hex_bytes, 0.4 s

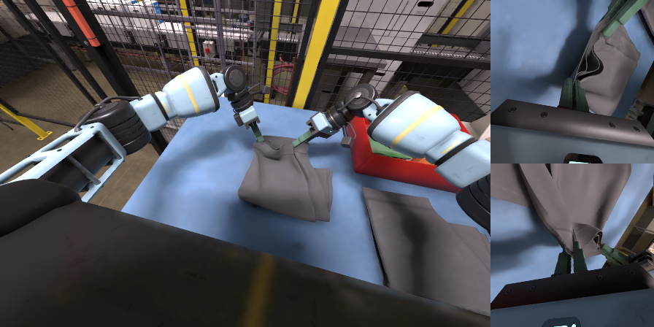R 181 420 385, -62 78 1, -71 -56 -42, 6. L 52 421 414, 45 85 -27, 12 -36 -93, 4. Base. Head 14 54. Camera 503, 0 81 58, 100 0 0

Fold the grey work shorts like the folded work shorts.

7C47148C87DC883909EE17D87248D375C7906ACFFF800800800800800
